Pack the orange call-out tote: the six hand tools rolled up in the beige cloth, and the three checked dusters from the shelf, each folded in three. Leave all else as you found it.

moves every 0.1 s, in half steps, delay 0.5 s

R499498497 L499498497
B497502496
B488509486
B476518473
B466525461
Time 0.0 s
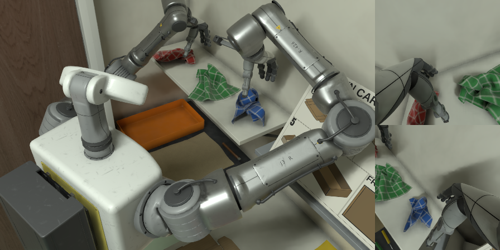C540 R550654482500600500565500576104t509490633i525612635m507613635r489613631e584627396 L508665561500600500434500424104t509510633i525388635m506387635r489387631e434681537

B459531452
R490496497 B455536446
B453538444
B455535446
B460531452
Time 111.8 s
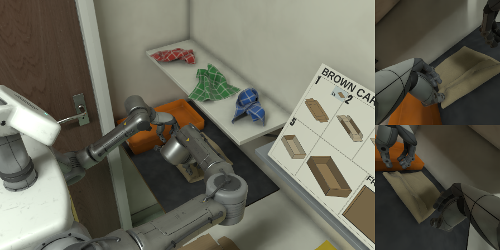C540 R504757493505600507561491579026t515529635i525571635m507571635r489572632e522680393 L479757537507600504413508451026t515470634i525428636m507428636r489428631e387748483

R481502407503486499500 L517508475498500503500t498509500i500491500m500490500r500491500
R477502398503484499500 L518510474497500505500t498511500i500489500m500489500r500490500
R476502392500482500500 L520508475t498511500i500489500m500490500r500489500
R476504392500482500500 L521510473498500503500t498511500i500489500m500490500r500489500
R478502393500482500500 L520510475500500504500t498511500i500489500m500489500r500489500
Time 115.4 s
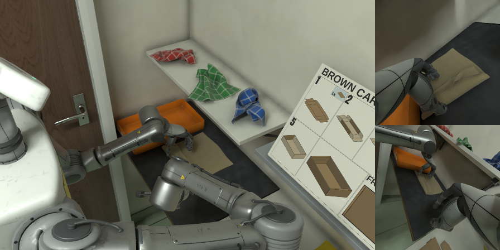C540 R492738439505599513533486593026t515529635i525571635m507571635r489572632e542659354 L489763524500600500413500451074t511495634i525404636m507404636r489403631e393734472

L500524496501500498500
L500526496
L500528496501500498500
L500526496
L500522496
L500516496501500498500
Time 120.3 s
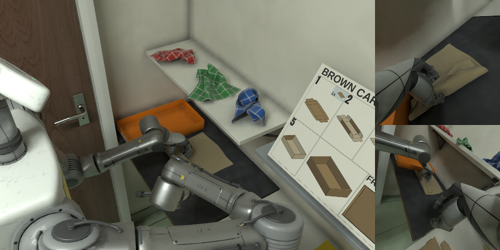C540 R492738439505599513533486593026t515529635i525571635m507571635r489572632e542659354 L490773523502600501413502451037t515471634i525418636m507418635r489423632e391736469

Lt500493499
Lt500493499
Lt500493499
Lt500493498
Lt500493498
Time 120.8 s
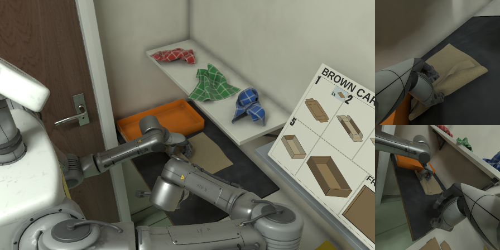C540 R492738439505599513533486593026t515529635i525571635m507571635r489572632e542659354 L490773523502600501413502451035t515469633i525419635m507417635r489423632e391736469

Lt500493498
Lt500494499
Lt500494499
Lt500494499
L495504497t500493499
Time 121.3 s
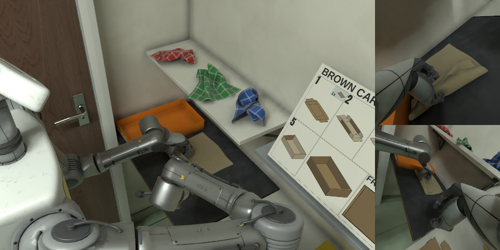C540 R492738439505599513533486593026t515529635i525571635m507571635r489572632e542659354 L490773523502600501413502451035t515469633i525419635m507417635r489423632e391736469

L493502496t500493499
L492502493499500502500t500494499
R498498499 L489500491t500494498
L486498492499500502500t500494498i500506499m500504499
L486498492499500502500t500494498
L485496491498500503500t500495499
L484496488t500496499
L482496487498500503500t500496500
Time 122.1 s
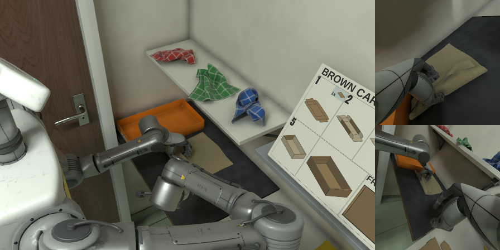C540 R492738439505599513533486593026t515529635i525571635m507571635r489572632e542659354 L489773523501600501413502451034t515469633i525419635m507417635r489423632e391736469

L478498487496500507500t499497500r500501499
L478496487495500509500t499497500i500502500m500502500r500502499
L478498487495500509500t499500500i500501500r500501500
L479498485497500510500t499500500
L480498486496500511500t499500500i500502500
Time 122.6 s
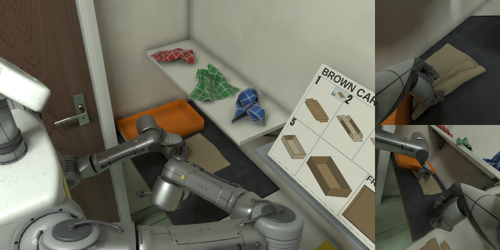C540 R492738439505599513533486593026t515529635i525571635m507571635r489572632e542659354 L486772520500600500413500451027t516465632i525422635m507420634r489424632e388737468

L485498491494500510500t499499500r500501500
L490498494493500512500t499499500
L496498495493500512500t499499500m500501500
L499498497492502514500t499499500i500501500r500501500
L500496500490502517500i500501500
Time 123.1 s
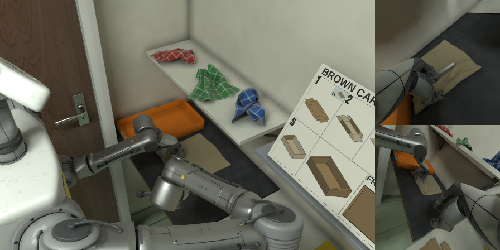C540 R492738439505599513533486593026t515529635i525571635m507571635r489572632e542659354 L480772517493600496413492451024t516463633i525424635m507422634r489425631e385737468

L502496501489500519500i500501500m500501500
L502496501490500520500t499499499m500501500r500501500
L503494499489500522500i500501500
L503494499487500522500
L503494499487500522500t499499500m500501500r500501500
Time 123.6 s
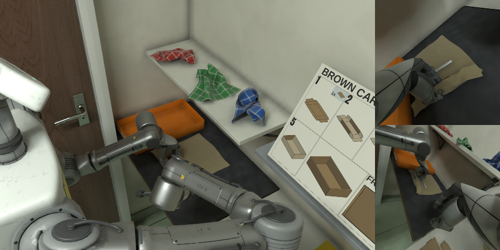C540 R492738439505599513533486593026t515529635i525571635m507571635r489572632e542659354 L477771516481598489415478453022t516463633i525426634m507423634r489426631e390735472

L503494499489500522500t499499500
L504496500491500518500t499498500
L503496499491500515500t499499500r500501500
L501496498493500512500t499498500i500501500m500501500
L500496500496500507500t499497499i500502500r500501500
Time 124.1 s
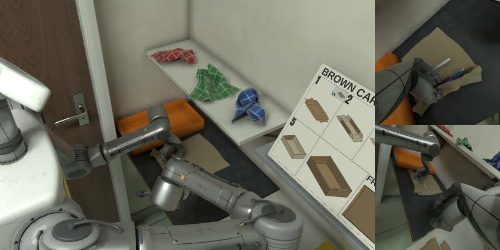C540 R492738439505599513533486593026t515529635i525571635m507571635r489572632e542659354 L477770516464591480420459456020t517462632i525427634m507424634r489428631e398732477

Lt499497499i500502500m500502500r500501500
Lt499498499i500502500
Lt499498500r500501500
Lt499499500i500501500
Lt498508503i500498501m500500501r500501500
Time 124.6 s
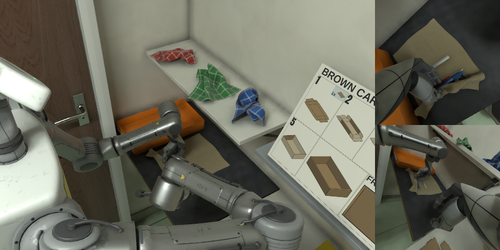C540 R492738439505599513533486593026t515529635i525571635m507571635r489572632e542659354 L477770516450582472428443460018t517460632i525428634m507425634r489429631e408727481

Lt499505503i500502501m500503501r500505500
Lt499502502
Lt500497500i500504500m500505500r500505500
Lt501495500i500505500m500505500r500505500
Li500505500m500505500r500505500
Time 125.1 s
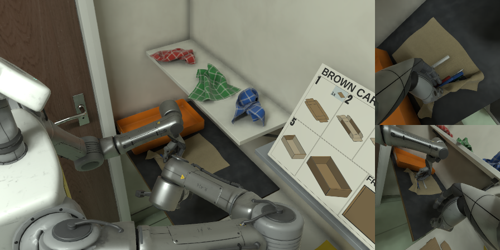C540 R492738439505599513533486593026t515529635i525571635m507571635r489572632e542659354 L477769516449581471429442461012t517457632i525430634m507427634r489430631e408727482

Lt501496500i500505500m500505500r500505500
Lt501496500i500505500m500505500r500505500
Lt501496500i500505500m500505500r500505500
Lt501496500i500505500m500505500r500505500
Lt501495500i500506500m500505500r500505500
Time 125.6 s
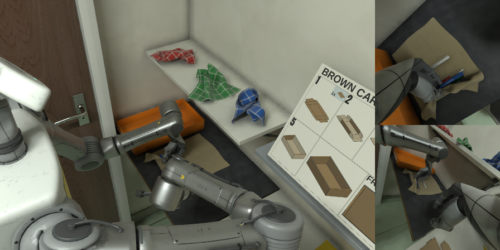C540 R492738439505599513533486593026t515529635i525571635m507571635r489572632e542659354 L477769516449581471429442461009t517459634i525435635m507433635r489438631e408727482

Li500507500m500505500r500504500
Li500508498m500506500
Lt501497499m500506500
Lt501494498m500502499
Lt502487497i498506498m499503498
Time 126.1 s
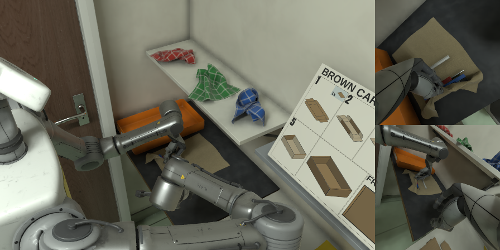C540 R492738439505599513533486593026t515529635i525571635m507571635r489572632e542659354 L477769516449581471429442461000t518455635i525440636m507440635r489445631e408727482

Lt502482495i497508497m499503497
Lt502482495
Lt502483495
Lt502483495
Lt502483495
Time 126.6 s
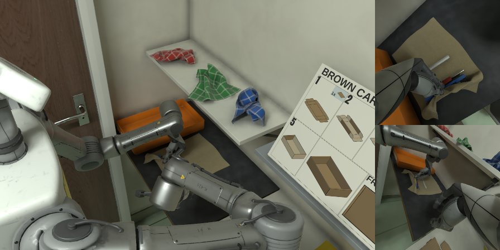C540 R492738439505599513533486593026t515529635i525571635m507571635r489572632e542659354 L477769516449581471429442461000t517458636i526446636m507445636r489449631e408727482

Lt502484495
Lt502482494m500504498
L501494498501500498500t502480493i497511496
L503492499502500497500t503479493m500505498
L503490502504500493500t503479493
L505488503505500491500t502479493i496511496
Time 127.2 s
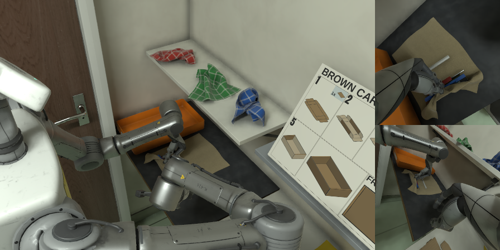C540 R492738439505599513533486593026t515529635i525571635m507571635r489572632e542659354 L477769516449581471429442461000t517456636i526445636m506445635r489449631e408727482

L506488501505500491500t502480493
L508488502505500491500t502480493
L507490504505500491500t502480493
L507492504505500491500t502480493
L509494505506500490500t502480493
L511496504506500490500t502480493
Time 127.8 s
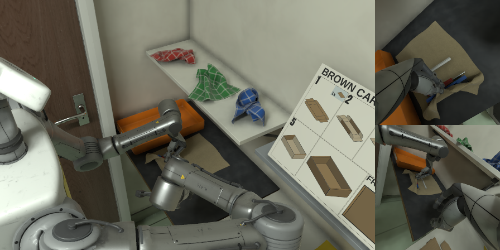C540 R492738439505599513533486593026t515529635i525571635m507571635r489572632e542659354 L479768517453584473427446459000t517455636i527445636m507445635r489449631e407727482

L513498505507500488500t502480493
L515498507508500486500t502480493
L515498507508500486500t502480493
L514500508508500486500t502480493
L515500509508500486500t502480493
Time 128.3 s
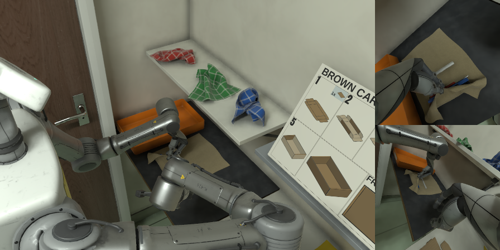C540 R492738439505599513533486593026t515529635i525571635m507571635r489572632e542659354 L482766519461589478422455457000t517455636i526445636m507445635r489449631e405728481

L516498508507500488500t502480493
L515498507507500488500t502480493
L513500505506500490500t502480493
L510500503505500491500t502480493
L508500502504500493500t502480493
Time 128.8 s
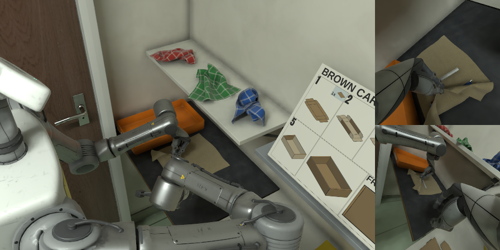C540 R492738439505599513533486593026t515529635i525571635m507571635r489572632e542659354 L486767521471594484418466454000t517455636i526445636m507445635r489449631e404729480

L503498502503498495500t502480493
Lt502480493
Lt502480493
Lt502480493
Lt502480493
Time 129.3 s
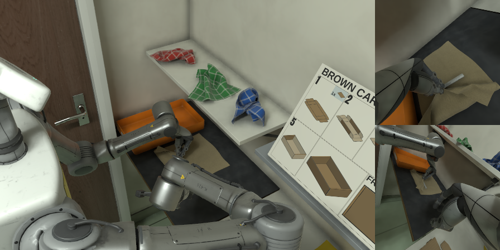C540 R492738439505599513533486593026t515529635i525571635m507571635r489572632e542659354 L491767524481597489415478453000t517455636i527445636m507446635r489449631e403730478

Lt502480493
Lt502480493
L498500499t502480493
Lt502480493
Lt502480493
